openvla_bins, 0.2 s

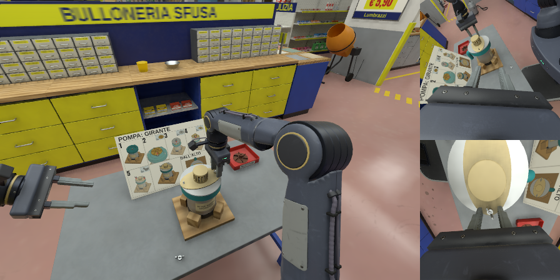R 24 116 707, 0 80 59, -43 -54 73, 34. L -318 138 470, 81 23 55, 9 86 -50, 40. Camera 740, 0 -80 -60

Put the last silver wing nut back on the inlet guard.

129 128 128 128 128 128 79 128 128 128 128 128 128 93
